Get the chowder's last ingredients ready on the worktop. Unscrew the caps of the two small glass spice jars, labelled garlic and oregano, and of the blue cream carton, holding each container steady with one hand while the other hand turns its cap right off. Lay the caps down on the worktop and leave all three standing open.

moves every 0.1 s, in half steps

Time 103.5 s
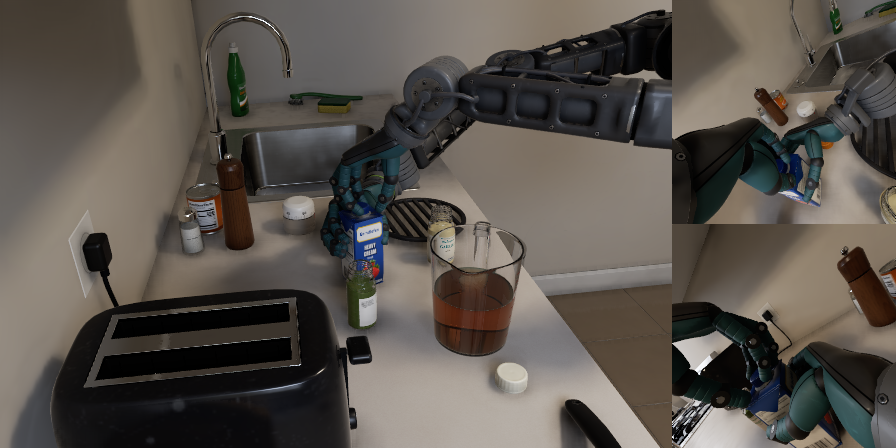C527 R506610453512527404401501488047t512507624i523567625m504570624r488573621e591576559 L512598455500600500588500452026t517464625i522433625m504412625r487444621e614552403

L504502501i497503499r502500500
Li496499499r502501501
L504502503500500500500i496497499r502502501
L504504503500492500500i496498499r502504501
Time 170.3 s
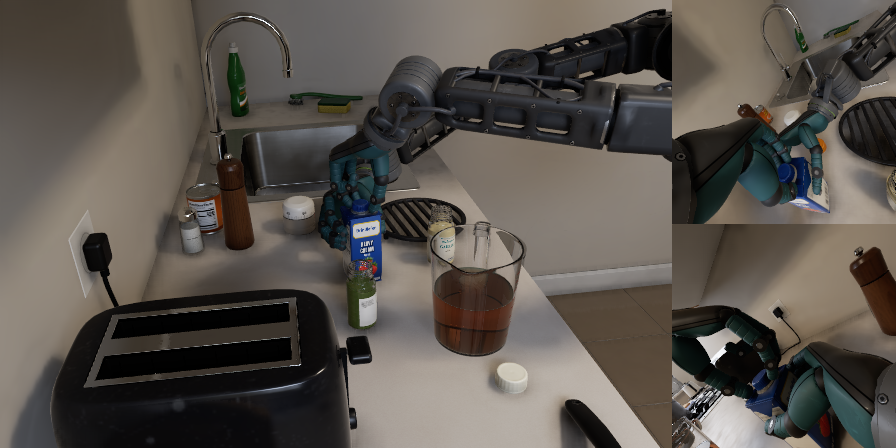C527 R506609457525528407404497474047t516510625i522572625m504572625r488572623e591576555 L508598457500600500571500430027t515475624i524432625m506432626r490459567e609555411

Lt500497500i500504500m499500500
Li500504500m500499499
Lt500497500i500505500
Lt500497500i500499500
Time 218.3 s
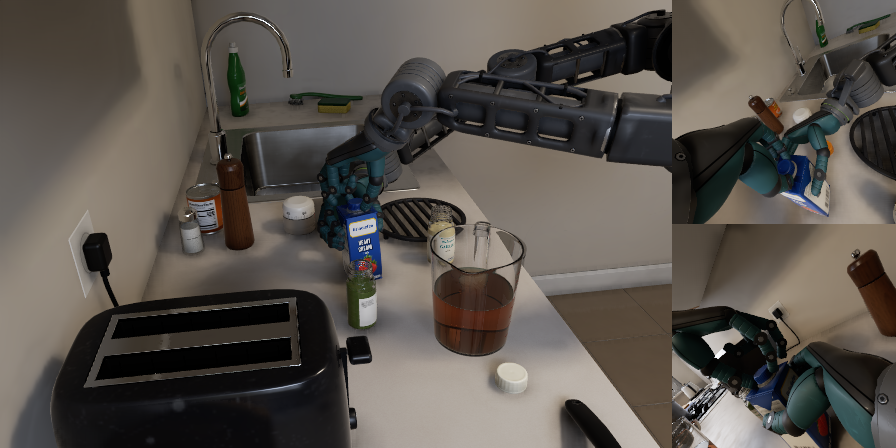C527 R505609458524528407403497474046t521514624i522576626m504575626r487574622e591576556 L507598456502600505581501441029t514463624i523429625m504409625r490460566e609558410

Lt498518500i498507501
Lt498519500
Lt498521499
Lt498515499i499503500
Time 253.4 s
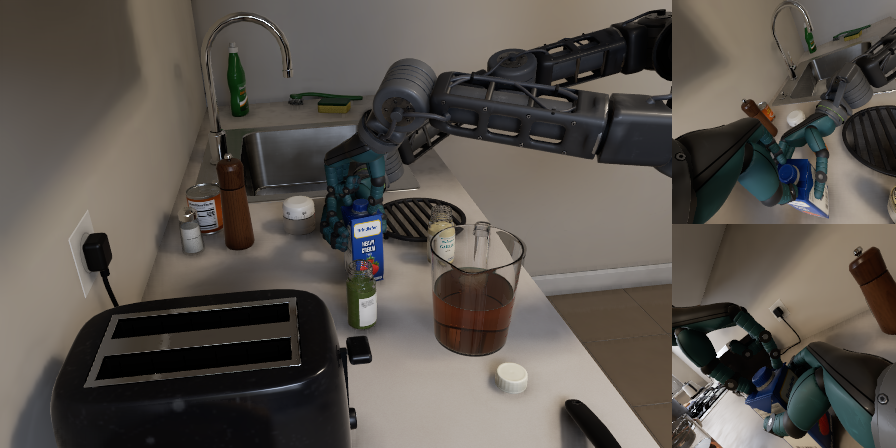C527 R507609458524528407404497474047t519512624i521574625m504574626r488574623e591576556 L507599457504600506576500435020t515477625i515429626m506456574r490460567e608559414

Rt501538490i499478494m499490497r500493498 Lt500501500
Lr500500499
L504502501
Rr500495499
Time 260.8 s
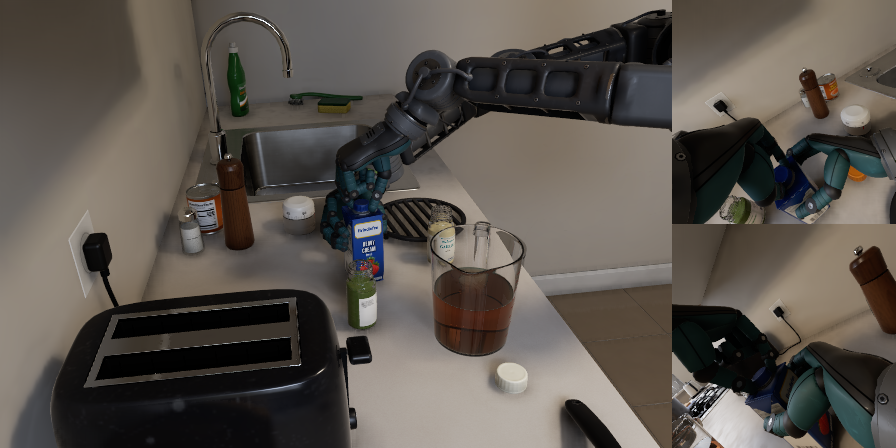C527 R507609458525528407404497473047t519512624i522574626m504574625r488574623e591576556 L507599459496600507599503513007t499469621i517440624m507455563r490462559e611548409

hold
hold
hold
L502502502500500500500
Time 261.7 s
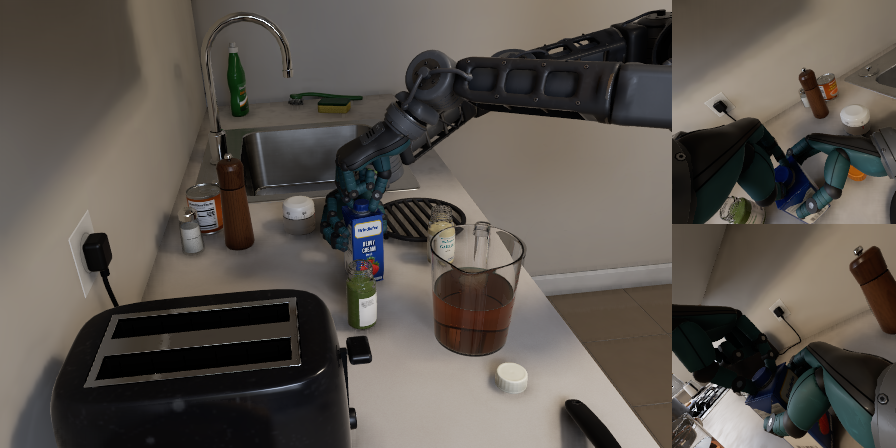C527 R507609458525528407404497473047t519512624i522574625m504574625r488574623e591576557 L507599459496600506599503512007t500470622i517440624m507455563r490462559e611548409

L500498498500498500500
L500498498500488498500
L500500500500476498500
Rt501538490m499490498 L498500502498470498500
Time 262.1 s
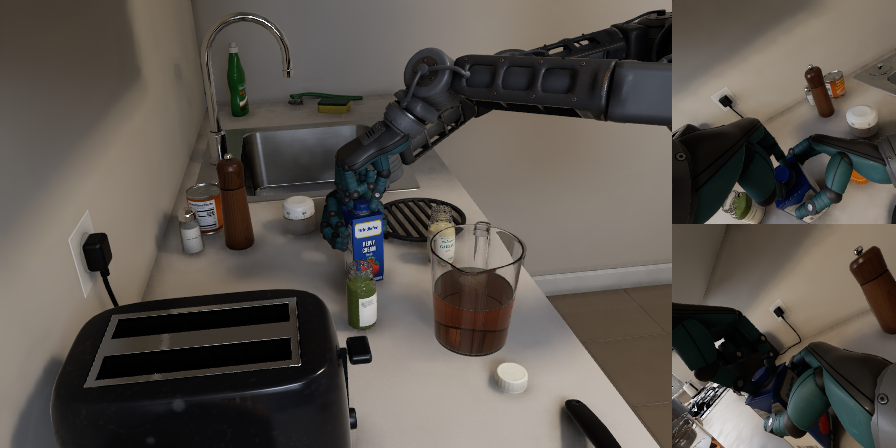C527 R507609458525528407404497473047t519512624i522574626m504574625r488574623e591576556 L507599458496600506598502519007t501470622i517440624m507455563r490462559e610548410

L498500502498470500500
L500500502500480500500
L502500500
hold
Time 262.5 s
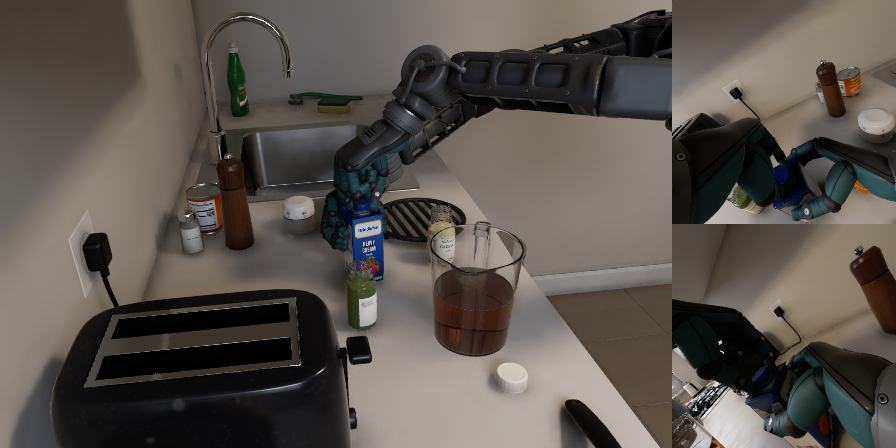C527 R507609458525528407404497473047t519512624i522574626m503574626r488574623e591576556 L507599458496600506595502532006t498469621i518441624m507455563r490462559e609547413

hold
Lt526467487
hold
hold
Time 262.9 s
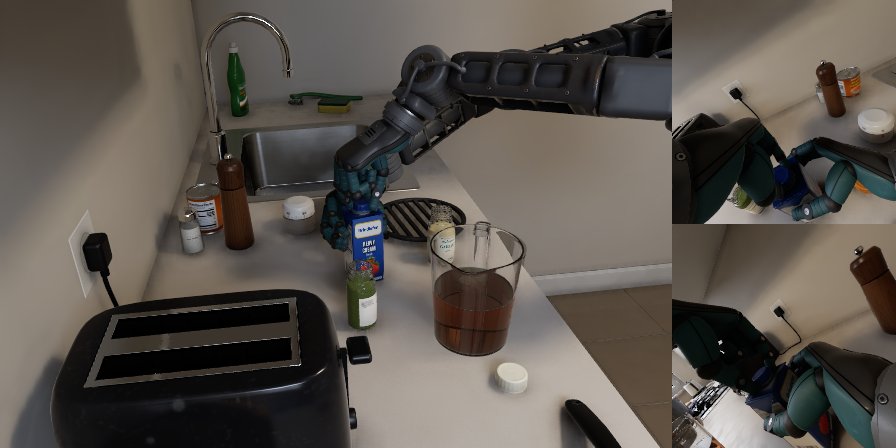C527 R507609458525528407404497473047t519512624i522574626m503574626r488574623e591576556 L506599459496600506595502532006t498469621i518441624m507455563r490462559e609547413

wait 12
Rt502538490m501489497r500494499
hold
hold
hold
L500500498
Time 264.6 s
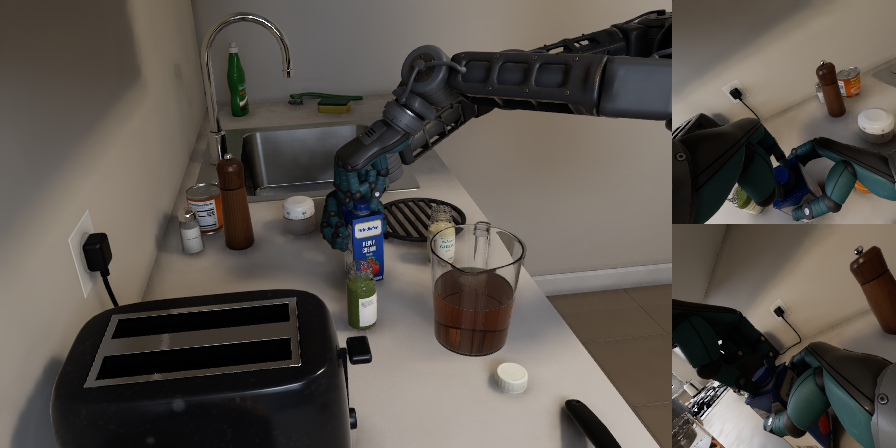C527 R507609458525528407404497473047t519512624i522574626m504574626r488574623e591576556 L506599458496600506595502532006t498469621i518441624m507455563r490462559e609547413

L500500498500490500500
L500500498500480502500
L500500500499476504500
L500502500499478504500
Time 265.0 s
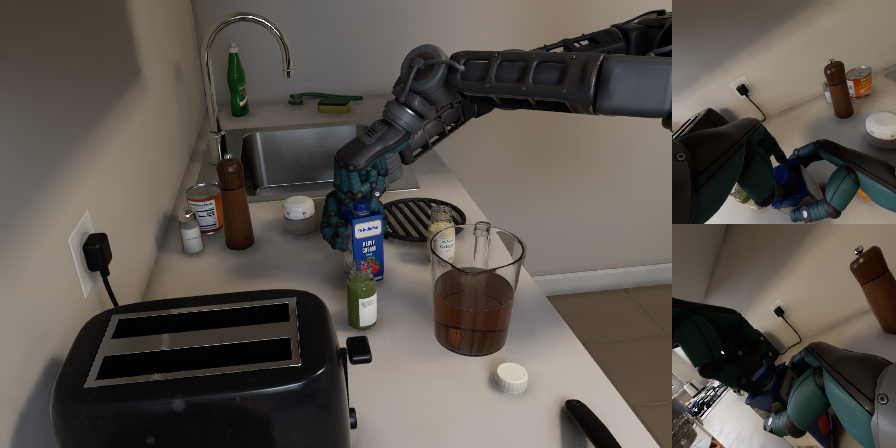C527 R507609458525528407404497473047t519512624i522574626m504574626r488574623e591576556 L506599458494600505592503539006t497469621i518442624m507455563r490462559e609547415

L500502500500484502500
hold
hold
L502500498
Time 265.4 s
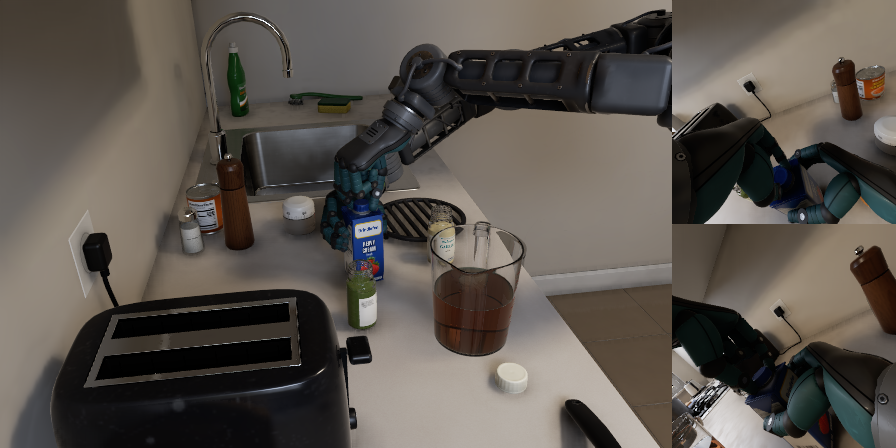C527 R507609458525528407404497473047t519512624i522574626m504574626r488574623e591576556 L506599458493600505588504546004t495469621i518444623m507455563r490462559e608547416

L502500498500500500500e502490500
L502500500500508500500
L502500500500518498500
L504498499500524498500
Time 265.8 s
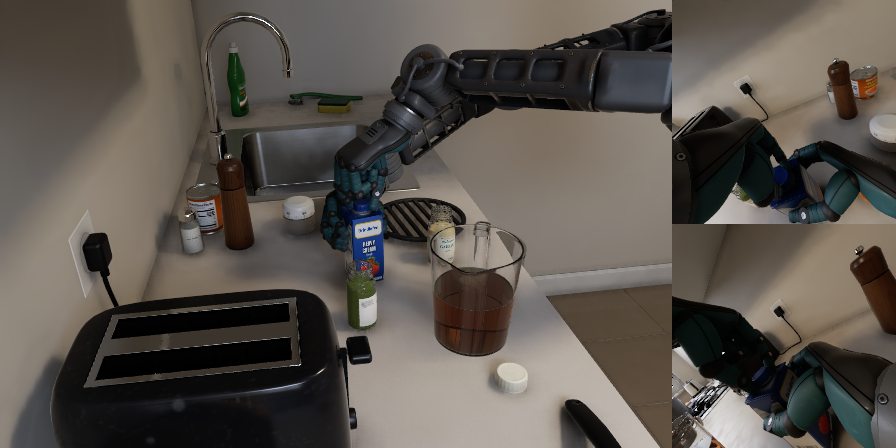C527 R507609458525528407404497473047t519512624i522574626m504574626r488574623e591576556 L506599458494600505591504540005t496469621i518443624m507455563r490462559e609546415

L504498499498526498500
L504498499498526498500
L502498500500524498500
L502498500500514500500
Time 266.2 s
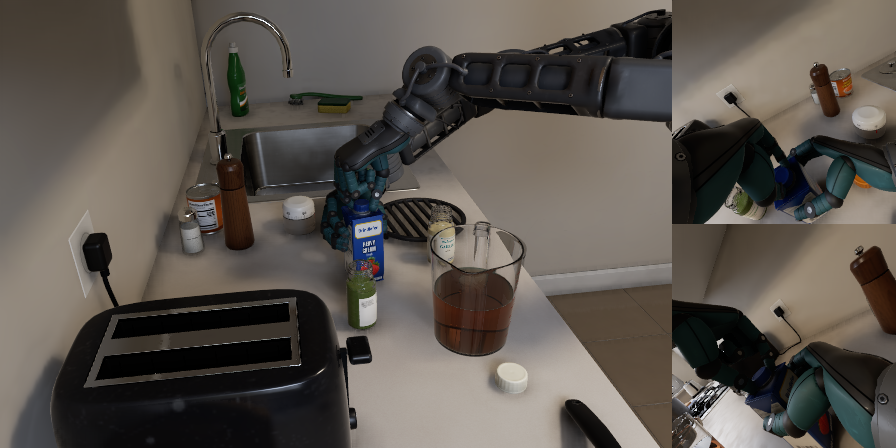C527 R507609458525528407404497473047t520512624i522574626m504574626r488574623e591576556 L507599458496600505597502523007t500470622i518442624m507455563r490462559e610547411

hold
hold
hold
hold
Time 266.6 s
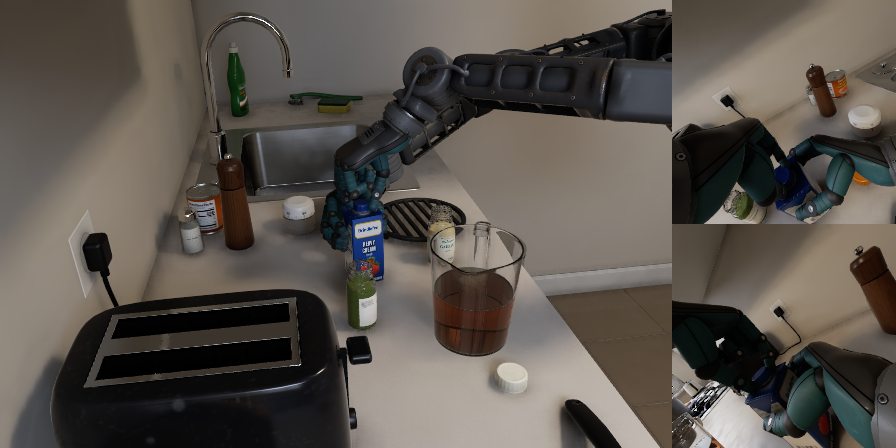C527 R507609458525528407404497473047t520512624i522574626m504574626r488574623e591576556 L507599458496600505598503520008t500471622i518441624m507455563r490462559e610548411

L502498500
L502496500
hold
hold
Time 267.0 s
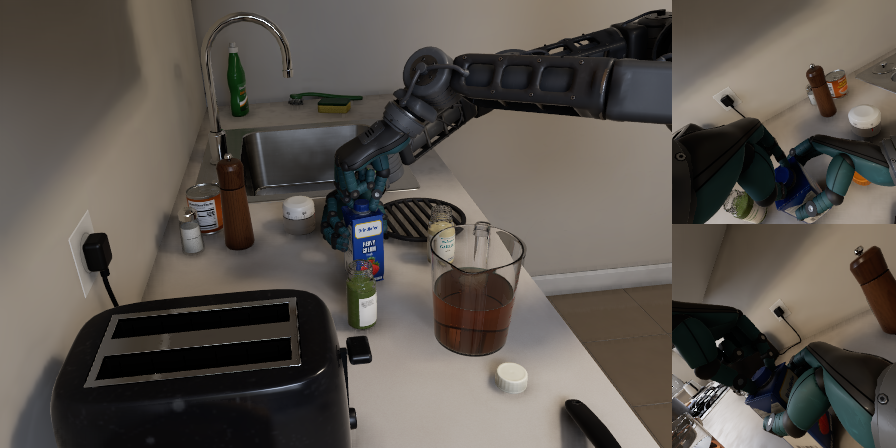C527 R507609458525528407404497473047t520512624i522574626m504574626r488574623e591576556 L507599458496600505598503521008t500471622i518441624m507455563r490462559e610547411

L500496500500510500500
L500496500500518500500
L502496498500522500500
L502496500500524500500
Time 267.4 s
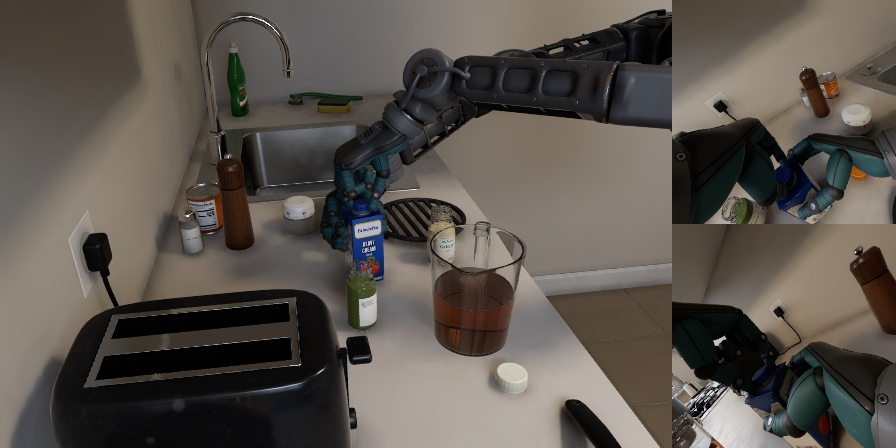C527 R507609458525528407404497473047t520512624i522574626m504574626r488574623e591576556 L507599458497600505599502510009t503471623i517440624m507455563r490462559e611549409

L500496500500524500500
L500496500502522500500
L500496500502514500500
hold
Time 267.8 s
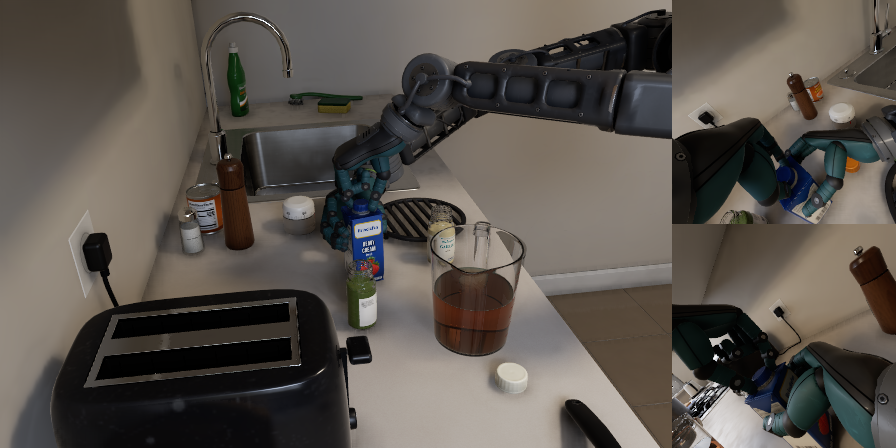C527 R507609458525528407404497473047t520512624i522574626m504574626r488574623e591576556 L507599458498600506600502496010t506472623i517439625m507455563r490462559e611551407

hold
hold
L500498502498500498500
L499498504497500495500
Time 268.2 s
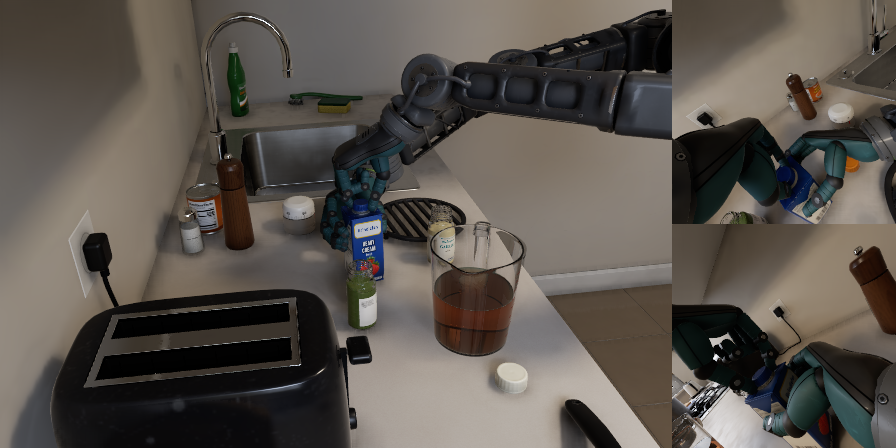C527 R507609458525528407404497473047t520512624i522574626m504574626r488574623e591576556 L507599458499600506600501494010t507472624i517439625m507455563r490462559e611551408

hold
hold
L502498500500498498500
hold
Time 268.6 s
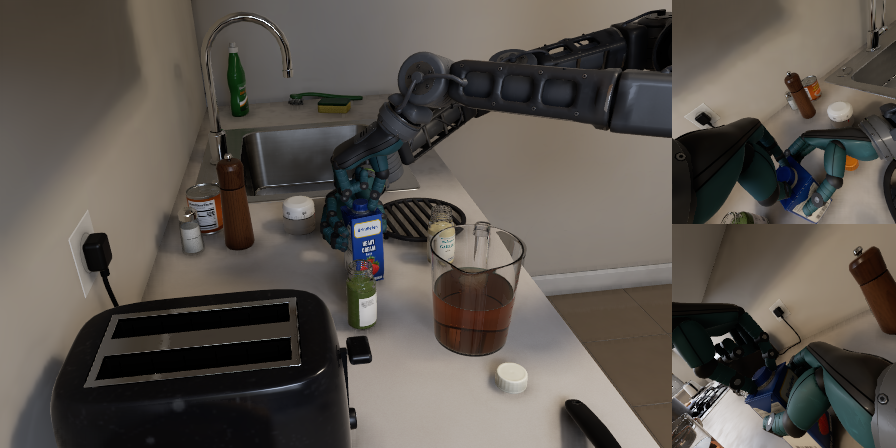C527 R507609458525528407404497473047t520512624i522574626m504574626r488574623e591576556 L507599458500600505600500494010t507472624i517440625m507455563r490462559e610551409

hold
Lt521464485
hold
hold
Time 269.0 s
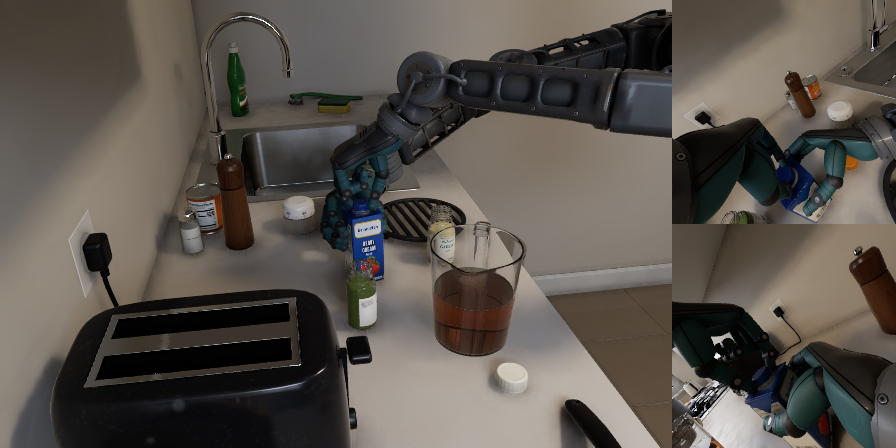C527 R507609458525528407404497473047t520512624i522574626m504574626r488574623e591576556 L507599458501600505600499494010t508473624i517440625m507455563r490462559e610551409

hold
hold
hold
hold
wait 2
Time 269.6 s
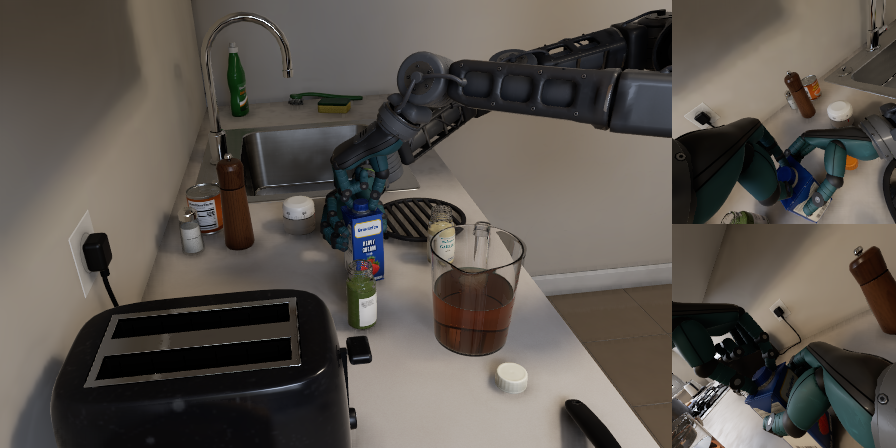C527 R507609458525528407404497473047t520512624i522574626m504574626r488574623e591576556 L507599458501600505600499494011t509473624i517440625m507455563r490462559e610551409

L500498502500492500500e501486504
L500498500500484502500e499488504
L500500500500480502500
L500500500500480500500
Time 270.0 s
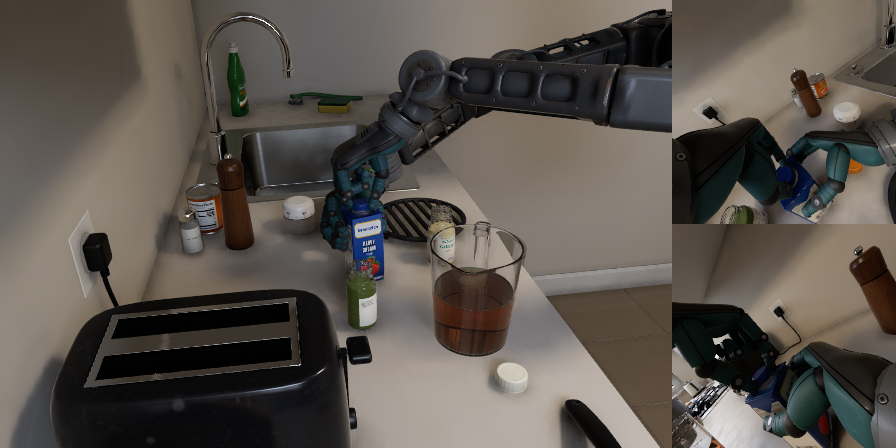C527 R507609458525528407404497473047t520512624i522574626m504574626r488574623e591576556 L506599458500600505600500503010t508473624i517440625m507455563r490462559e610549410

L500500500500480500500
L500500498500480500500
L500500498500486502500
hold
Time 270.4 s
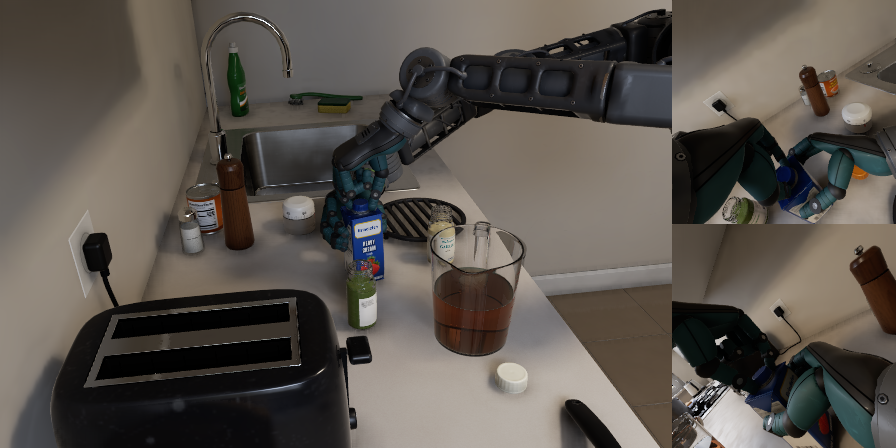C527 R507609458525528407404497473047t520512624i522574626m504574626r488574623e591576556 L506599458499600505599501512010t506473624i517440624m507455563r490462559e610548411

L500500500500496500500
hold
hold
hold
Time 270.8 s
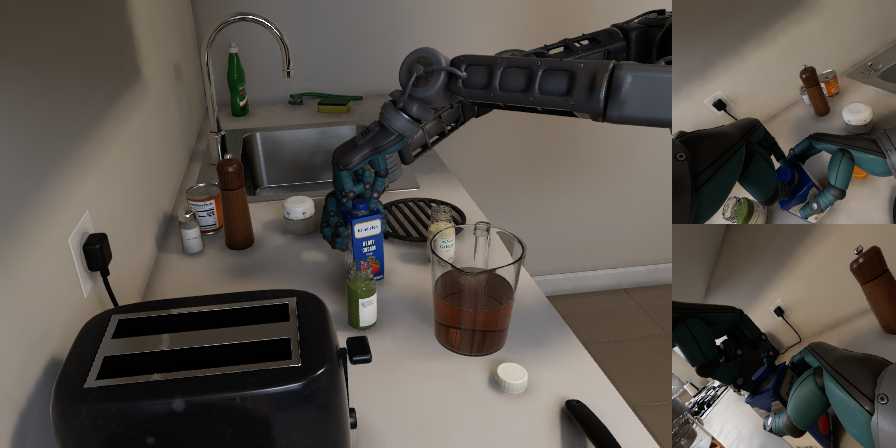C527 R507609458525528407404497473047t520512624i522574626m504574626r488574623e591576556 L506599458499600505599500513010t506473624i517440624m507455563r490462559e610548411

L502500500500490500500
L502500500500484500500
L502500500500482500500
L502500500500480498500e498488514
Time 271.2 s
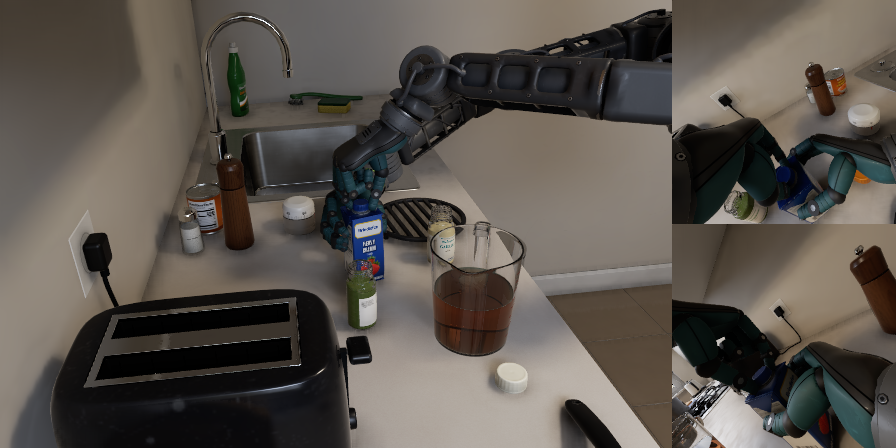C527 R507609458525528407404497473047t520512624i522574626m504574626r488574623e591576556 L506599458499600505598500520009t505472623i517440624m507455563r490462559e610548412

L502500500500480498500
L502500500500482500500
L502500500500488500500
hold
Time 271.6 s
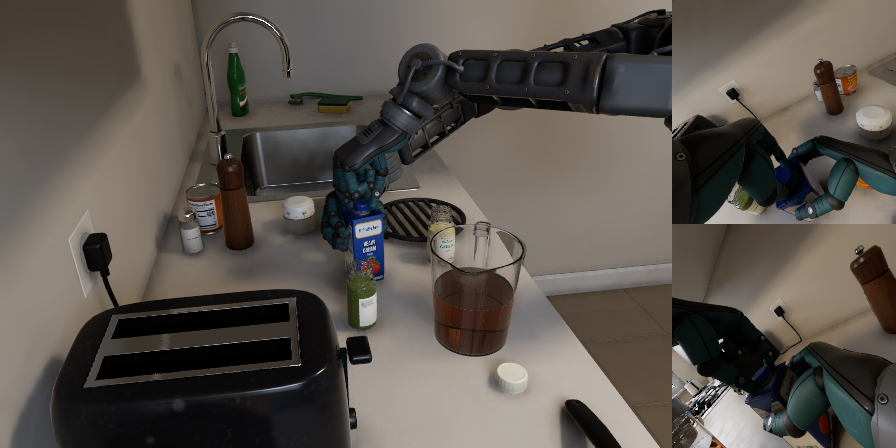C527 R507609458525528407404497473047t520512624i522574626m504574626r488574623e591576556 L506599458499600505596500529009t503472623i518441624m507455563r490462559e609547414

hold
L502500500500490500500
L502500498500484500500
L500502500500482500500
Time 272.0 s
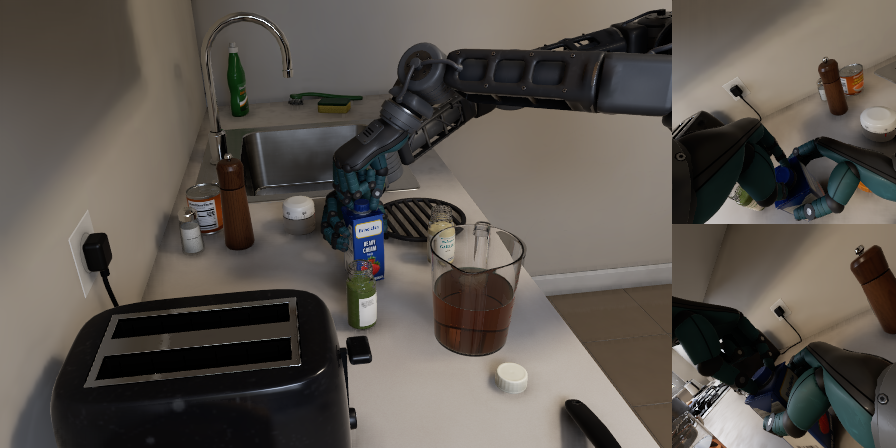C527 R507609458526528407404497472047t520512624i522574626m504574626r488574623e591576556 L506599458498600505594500535008t502471623i518441624m507455563r490462559e609546415

L500502500500482500500
L502502498498482500500
L502502498498484500500
L502502498500488500500
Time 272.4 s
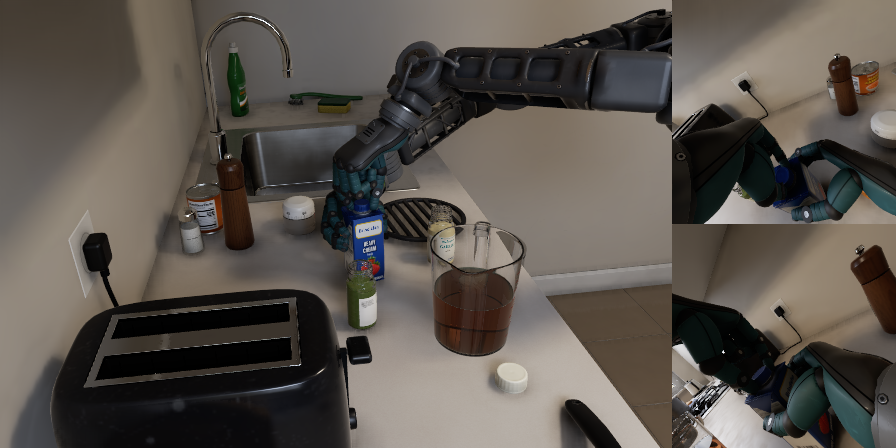C527 R507609458526528407404497472047t520512624i522574626m504574626r488574623e591576556 L506599458497600504590500544008t501471622i518442624m507455563r490462559e608546417

hold
hold
hold
hold
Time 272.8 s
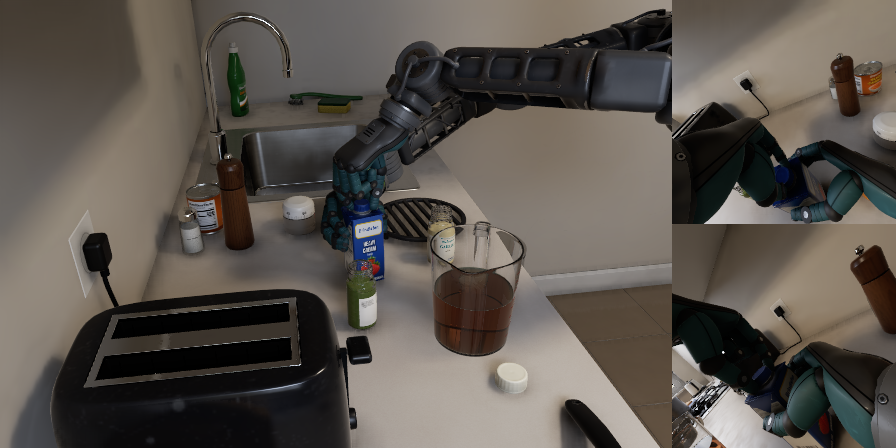C527 R507609458525528407404497473047t520512624i522574626m504574626r488574623e591576556 L506599458497600505589500545008t501471622i518442624m507455563r490462559e608546417

L502504500
hold
hold
R502512500 L504504499500492498500
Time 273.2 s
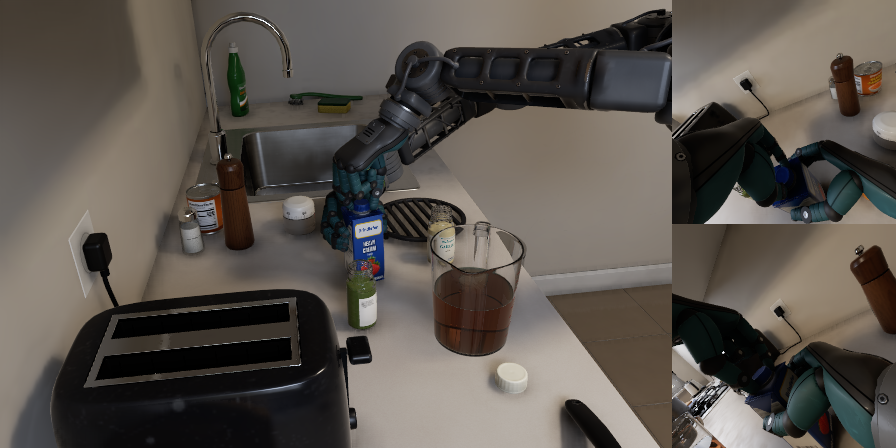C527 R507609458525528407404497473047t520512624i522574626m504574626r488574623e591576556 L506599458497600505589500545008t501471622i518442624m507455563r490462559e608546417

L505504497500486498500
L505504495500484498500
L505504495500484500500
L504506499500484500500
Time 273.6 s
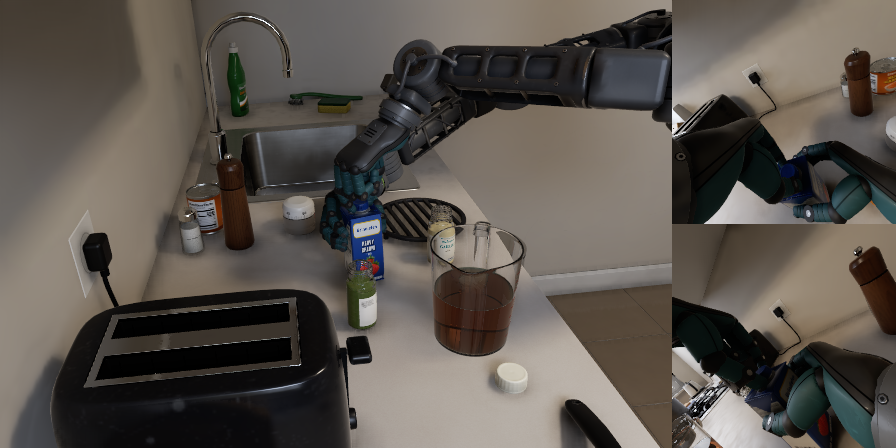C527 R506609458525528407404497473047t521512624i522574626m504574626r488573623e591576556 L507598456497600505584500554011t525473624i516439624m507455563r490462559e607546418

Rt499538490r500493498 L504504503500486500500
L503504505500490500500
hold
hold
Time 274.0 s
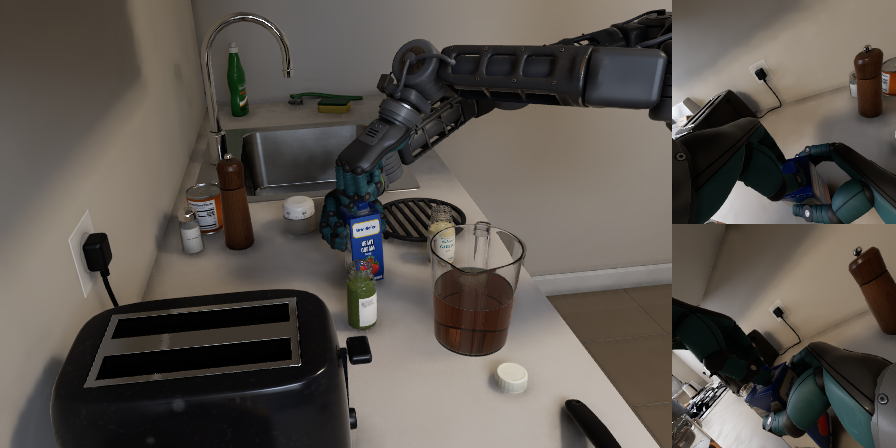C527 R506609458524528407404497474047t521512624i522574626m504574626r487573622e591576556 L507599455497600504581500559008t531471624i516440624m507455563r490462559e607546420

Rt498538490r500495499 L501504506
Lt498473490i505524489
L501502506498500498500t499491498i501509498
L503502509497500495500t500501500i500499500
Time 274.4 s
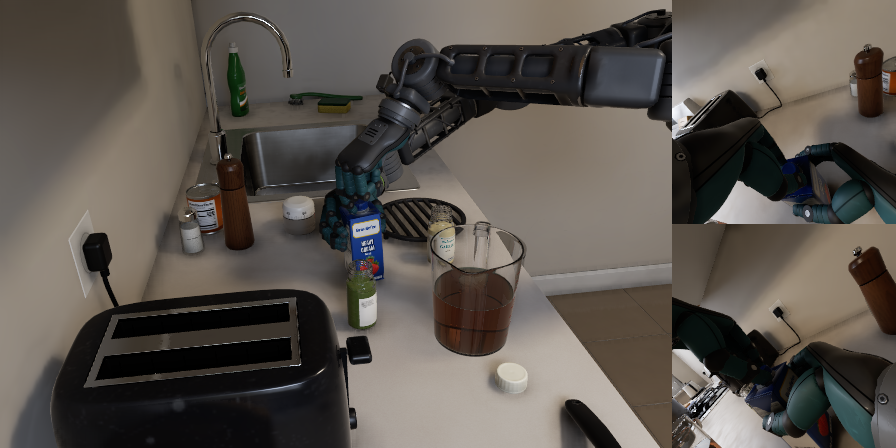C527 R506609458524528407404497474047t521512624i522574626m504574626r487573622e591576556 L507598456498600503581500559010t531472624i515439625m507455563r490462559e607546420

L503500509495500495500t500503500i500497500
L501500508494506497500t500504500i500496500
L501500506496540499500t493509500i500489500m500501505r500499503e509494475
L502500502498576500500t489507500i500488500m500501504r500499504
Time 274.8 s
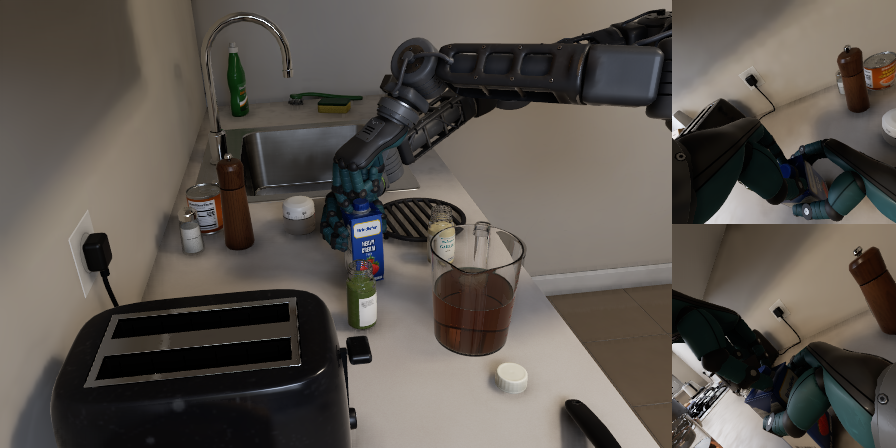C527 R507609458524528407404497474047t520512624i522574626m504574626r487573622e591576556 L507598457500600500590500544020t527478624i515430625m507456565r490462560e607545421

L503498496500596500500t488504500i500493500m500500506r500498506
L502498500502598502500t492501500i500499500m499500506e521524437
L500498502502594502500t495500501m499500506r500499503
L500498500502590502500m500501504
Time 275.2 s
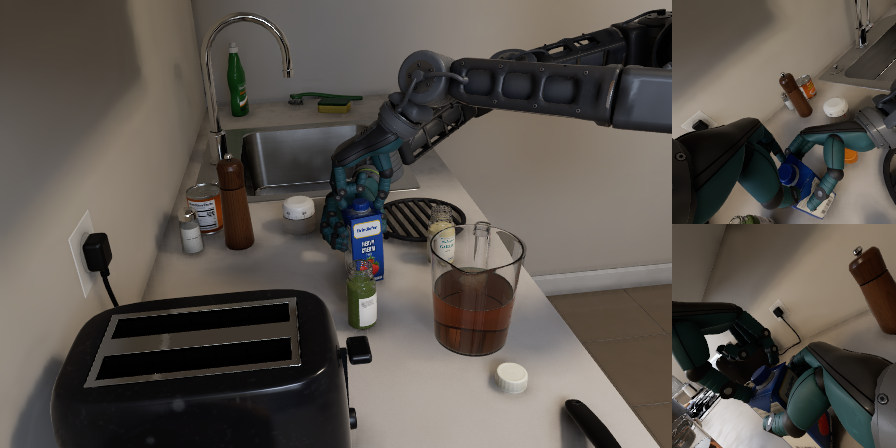C527 R507609458524528407404497474047t520512624i522574626m504574626r487573622e591576556 L507598457500600500599500487025t517481624i515426625m506456572r490460565e611549409

L500500500502588500500m500500502
L502500500500588502500t499500500
L502500502500572502500m500500501
Rt497538490 L502502500500540502500
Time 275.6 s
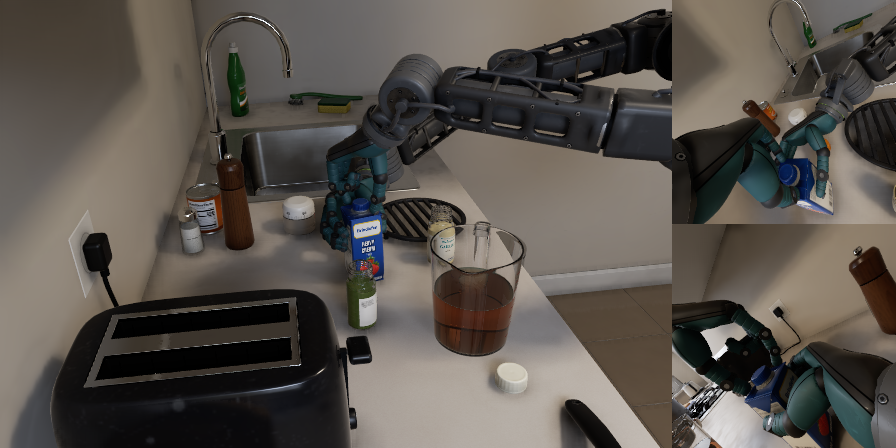C527 R506609458524528407404497474047t520512624i522574626m504574626r487573622e591576556 L507598457500600500573500432024t515481625i515426625m506457574r490460566e609557411

L502502500500514500500
hold
hold
Lt500494500i500503501
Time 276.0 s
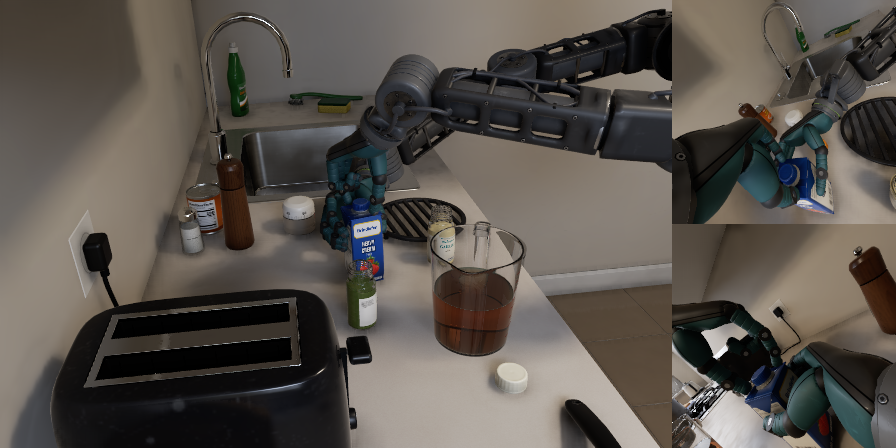C527 R506609458524528407404497474047t520512624i522574626m504574626r487573622e591576556 L507598457500600500572500430024t515481625i515426625m506457574r490460566e608558413

L502500500500498500500
Lt500494499i500504500
R504510501 Lt500495500i500506500
L502502500500498500500t500496500i500506500
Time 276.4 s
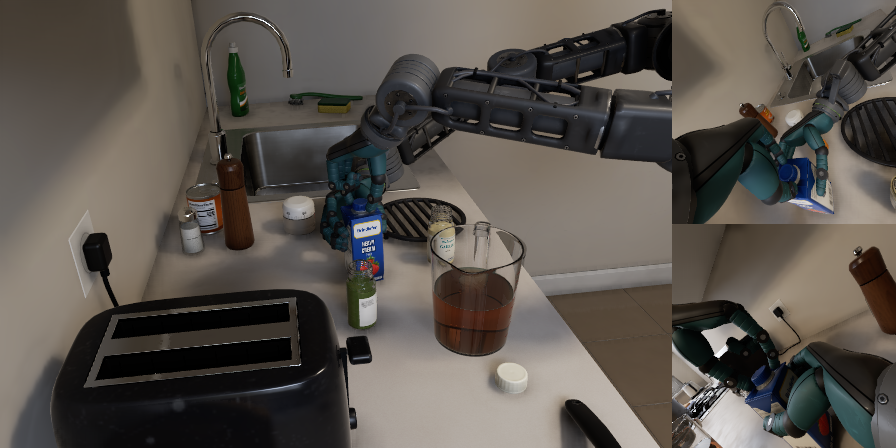C527 R507609458524528407404497474047t520512624i522574626m504574626r487573622e591576556 L507598457500600500572500431014t515473625i515431626m506457574r490460566e608558413

L502502500500492500500t500496500i500505500
L502502500500466500500t500502500i500506500e512480476
L502502500500436498500t500497499i500504499
L502502498500418498500t501490497i501508497m500500498r500500498
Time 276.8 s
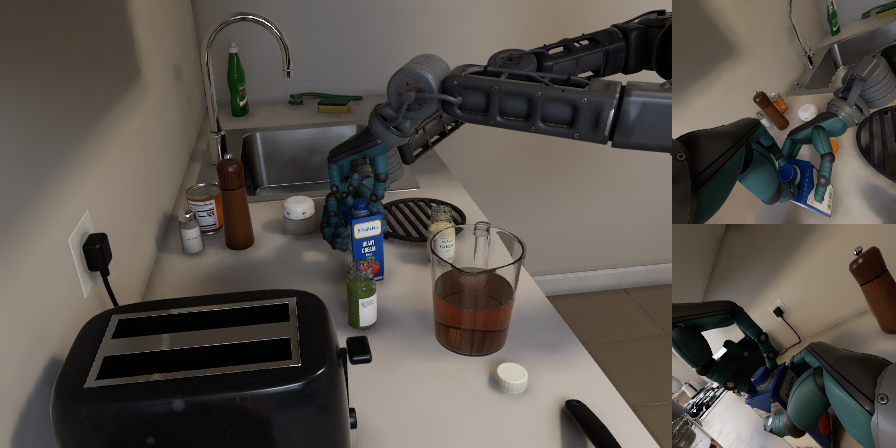C527 R507609458524528407404497474047t519512624i522574626m504574626r487574622e591576557 L507598457500600500589500455013t515474624i515435626m506457574r490460566e610554409

L502502500500414498500t502484496i502512496m500500497r500500497
L502502500500412500500t502484496i502513496m500500497r500500497
L502502500500406500500m500500497r500500497e492460535
L502502500500402498500m500500497r500500497
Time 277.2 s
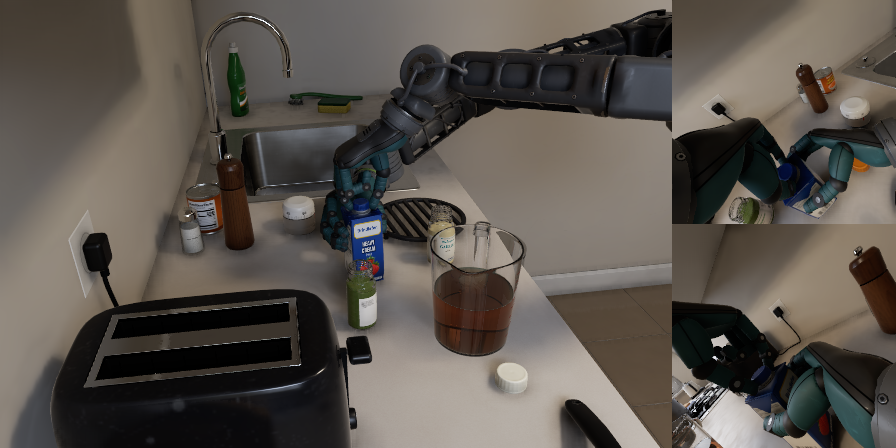C527 R507609458524528407404497474047t519512624i522574626m504574626r487574622e591576557 L507598457500600500599500517011t514472624i516435625m506456570r490460562e610547411

L500502500500402498500t503486496m500500497r500500497
L502504500500402498500m500500497r500500497
R504512501 L502504500500400500500e473504605
L504504501498418500500m500500497r500499498
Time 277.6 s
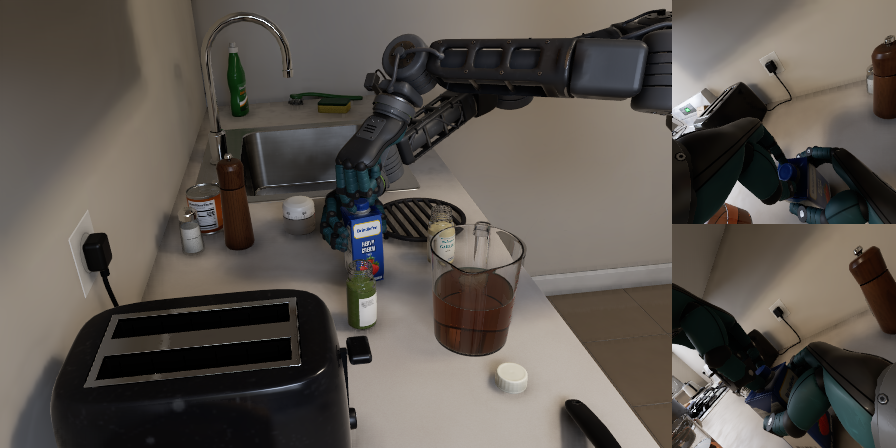C527 R506609458524528407404497474047t519512624i522574626m504574626r487574622e591576556 L507598456500600500565500576011t514472624i516436625m506456567r490460558e605545428

L504504501498456500500
L502504498500486498500t504485496m500500497r500499498
L502504498
hold
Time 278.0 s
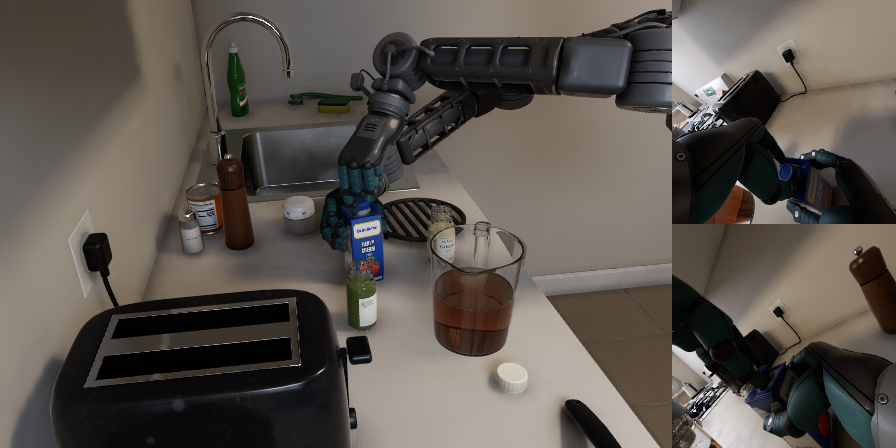C527 R506609457524528407404497474047t519512624i522574626m504574626r487574622e591576556 L507598456500600500556500583011t515472624i516436625m506456564r490459556e604546435

Lt501492498i500507498m500499500r500499500
Lt500499500i500501500m500500501r500500501
L500504500500500500500t499502500i500498500
Lt500504500i501496500
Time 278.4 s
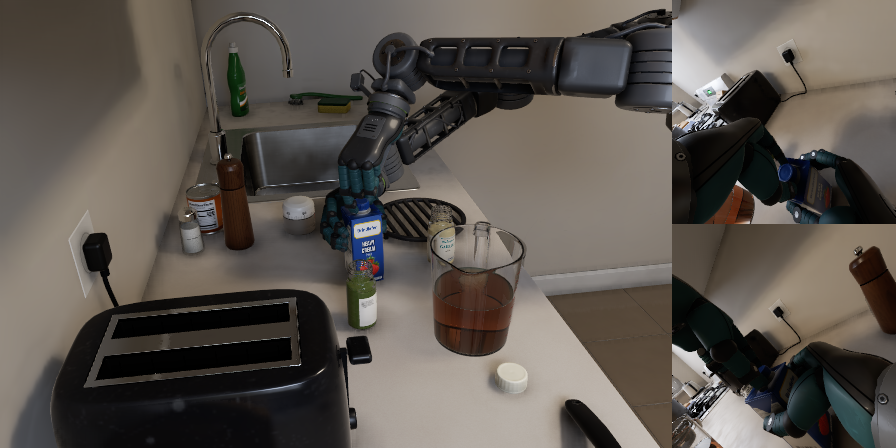C527 R507609458524528407404497474047t519512624i522574626m504574626r487574622e591576556 L507598456500600500556500583014t514475624i516435625m506456564r490459557e604546435

Lt500506500i500492500m500500502r500501502
Lt501506500m500500506r500501505
Lt501504500i499495500m500500506r500501506
Lt500501500m500500506r500500506
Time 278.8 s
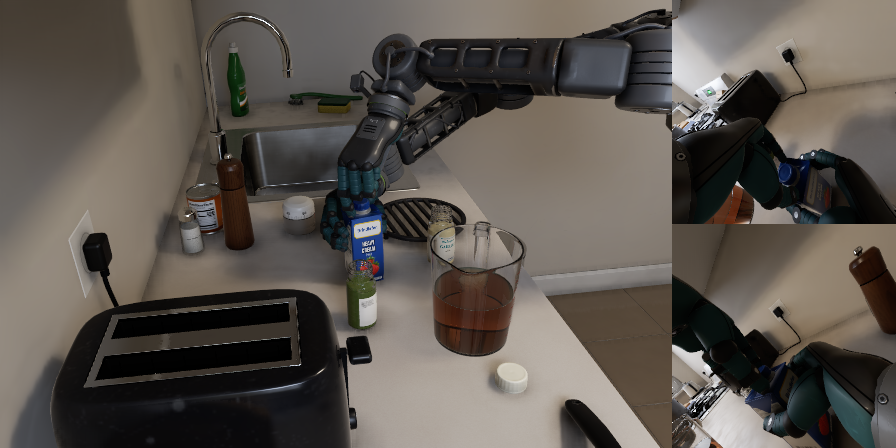C527 R507609458524528407404497474047t519512624i522574626m504574626r487574622e591576556 L507598456500600500556500583024t515480624i516427625m506457570r490460563e604546436

Lm500500504
Lr500500502
L502500500500518500500m500500502r500500501
L502500500500554500500
